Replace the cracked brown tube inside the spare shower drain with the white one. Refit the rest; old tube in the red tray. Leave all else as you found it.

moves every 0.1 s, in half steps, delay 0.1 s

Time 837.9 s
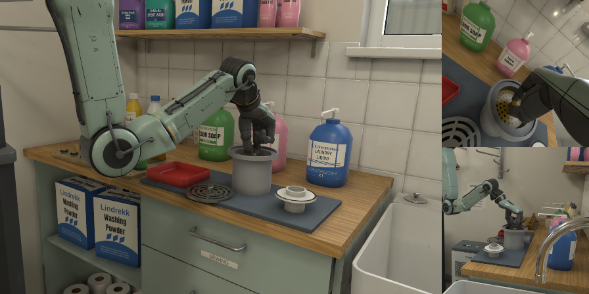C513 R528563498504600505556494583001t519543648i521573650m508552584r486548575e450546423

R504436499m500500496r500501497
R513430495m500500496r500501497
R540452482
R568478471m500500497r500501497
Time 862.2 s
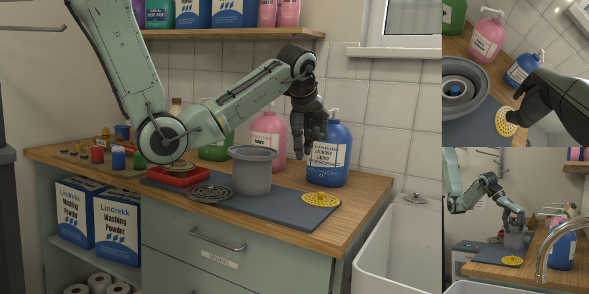C513 R562560483504600501556497583020t520529649i520583650m508552589r486548579e473540429

R549578478504500500500
R538564483504500499500
R525544488
R509524496
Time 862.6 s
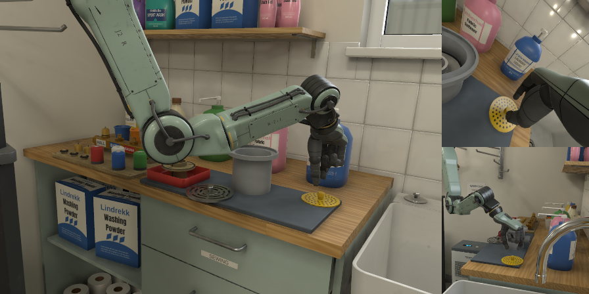C513 R572574479503600505556494583020t520529649i520583650m508552589r486548579e477539426

hold
R498500501500500500500
hold
hold
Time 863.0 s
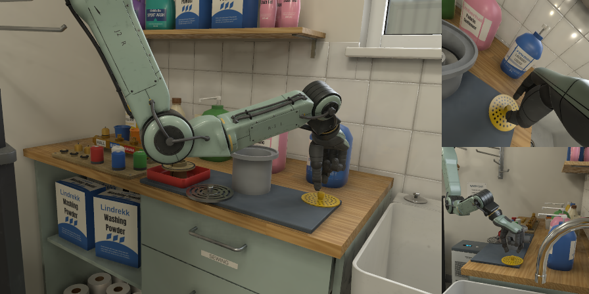C513 R573576478503600505556494583020t520529649i520583650m508552589r486548579e477539426

hold
hold
R503514501t500503500i500497500
R504530500t500506500i501494500
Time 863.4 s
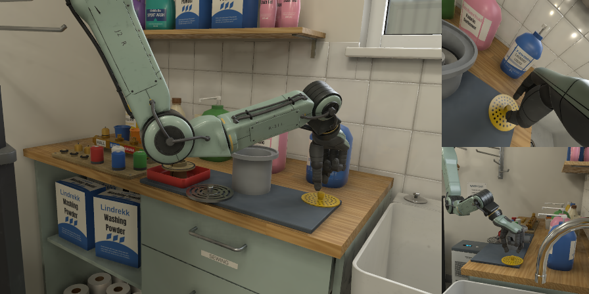C513 R573576478503600505556494583020t520529649i520583650m508552589r486548579e477539426

R502536499
R502530499t500505500i501494500
R500518500t500505500i501494500
Ri500494500
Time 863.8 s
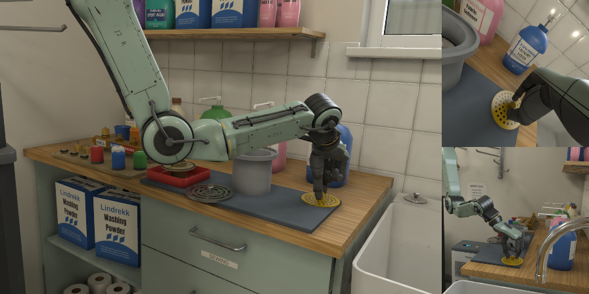C513 R574583478503600505556494583010t520536649i521576650m508552589r486548579e477539426

Rt499505500i500494500
Rt499505500i500494500
Rt500504499i501495499
Rt501511496i502489496m500500497r500501498
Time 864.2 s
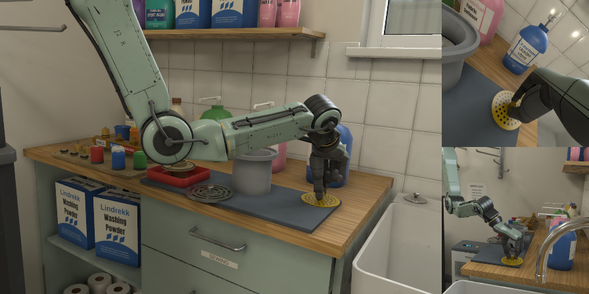C513 R574583478503600505556494583004t519539650i521572651m508552589r486548579e477539426

Rt502518494i503482493m500499496r500500496
Rt502520493i503482493
Rt502520493i503481493m500500496r500500497
Rm500500496r500500497
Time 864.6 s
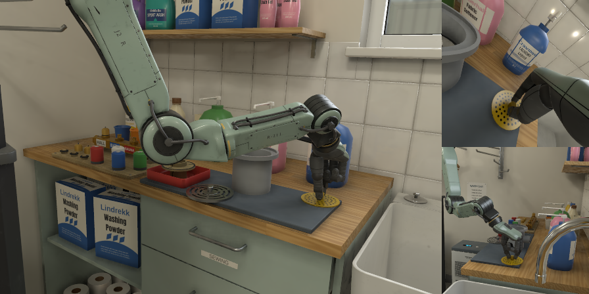C513 R574584478503600505556494583002t519540649i521570650m508552586r486548576e477539426

R500496500m500500496r500500497
R500478500t502519494m500500496r500501497
R500454500m500500496r500501497
R498428501
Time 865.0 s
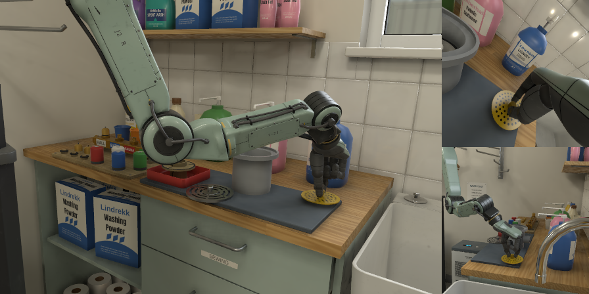C513 R574580478503600505556494583002t519540648i521570650m508552581r486549572e477539426

R491412504m500500497r500501497
R473408513
R454414520m500501498r500501498
R441422526
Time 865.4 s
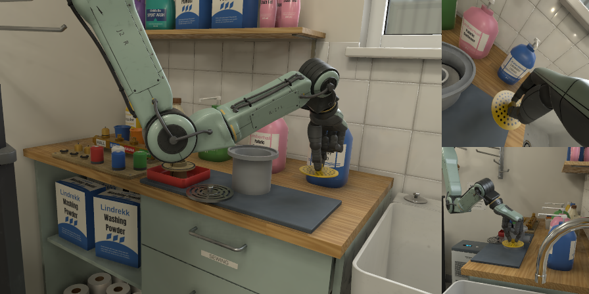C513 R570562480504600505556494583002t519540648i521570650m508552577r486550569e478538427

R435432530t503520494m500502499r500502499
R423456535
R412480539
R407496542
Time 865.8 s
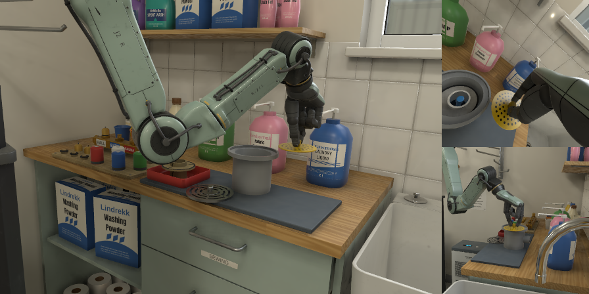C513 R554549487504600505556494583003t520540649i521570650m508554576r486552568e474540429

R407502542
R410506540
R420508536
R445516524
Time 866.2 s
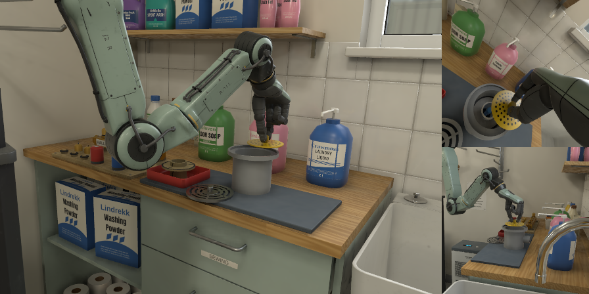C513 R534550496504600505556494583003t520540649i521570650m508554576r486552568e461544429

R473524513
R491518504
R498506501
R500500500
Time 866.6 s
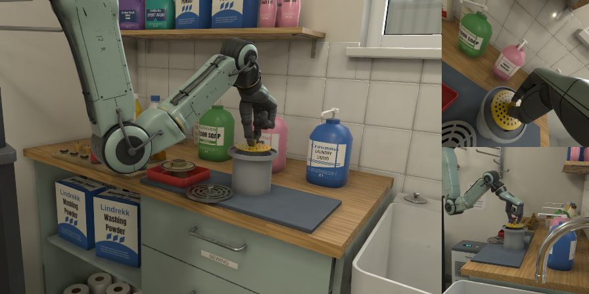C513 R529554498503600505556494583003t520540649i521570650m508554576r486552568e455545427

hold
hold
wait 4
R502510499
R504520499
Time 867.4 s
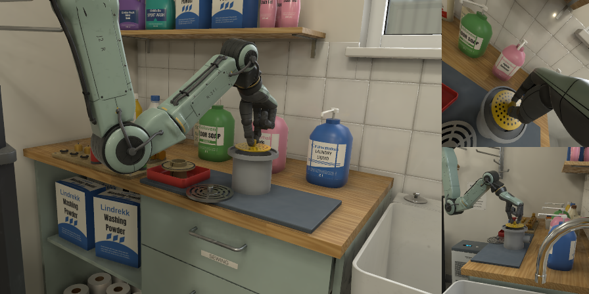C513 R529554498503600505556494583003t520540649i521570650m508554576r486552568e455545426

R502530499
R500536500
R500538500
R500532500
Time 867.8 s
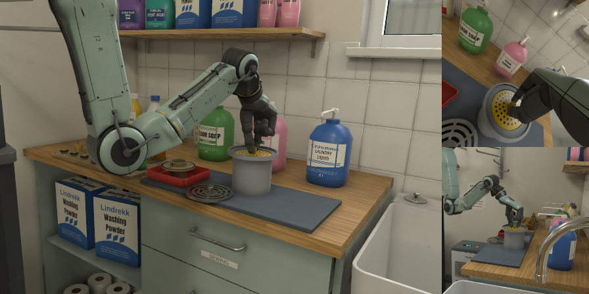C513 R529560498503600505556494583003t520540649i521570650m508554576r486552568e452545425

R500516500
R500504500
hold
hold
hold
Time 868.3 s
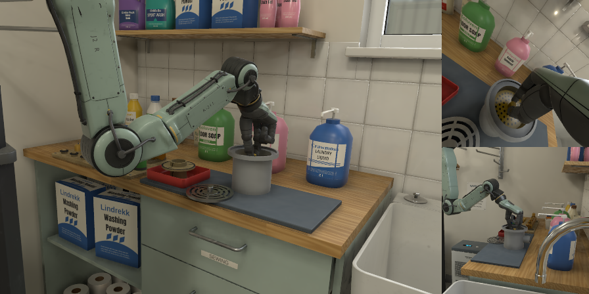C513 R529564498503600505556494583003t520540649i521570650m508554576r486552568e451546424

Rt501510497i501490497
R500502500t499500500i500499500
Rt500499500i500501500
hold
R500500500t501500500i500501500
R500494500t501499500
R500472500t500495500i499505500m500500501r500500501
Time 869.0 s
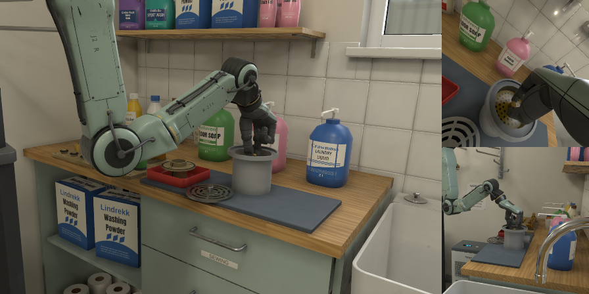C513 R529564498503600505556494583006t519538649i521573651m508554576r486552568e451546424

R497450499500502500500t500491499i499509499m500501504r500498505
R487444494500512500500t500491499i499510499m500498508r500499506
R473450487500522500500t500495500m500496507r500499506
R461470483500528500500m499498507r500499506
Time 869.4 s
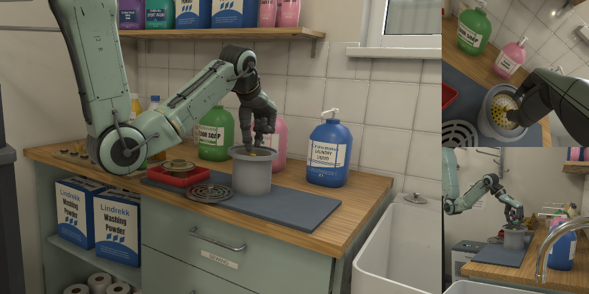C513 R529557498503600505557494582015t520532649i520579650m509555579r486551570e453545425

R456490481500532500500m499500506r500498505
R453500480498534501500r500498504
R455500479498536501500r500499503
R456500481500536500500
